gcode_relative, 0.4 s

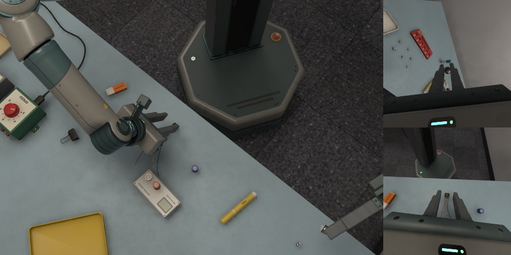R 403 -410 75, -26 51 -82, 89 45 0, 36. L 794 -138 217, 26 -88 -39, 4 -39 92, 17. Camera 772 -440 1122, -31 8 -95, 28 96 -1

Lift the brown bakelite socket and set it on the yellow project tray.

T1 G91 G1 X-1.5 Y7.3 Z-39.9 A-0.1 B-0.4 C-0.5 S35.9
T2 G91 G1 X0.0 Y0.0 Z0.0 A0.0 B0.0 C0.0 S0.1
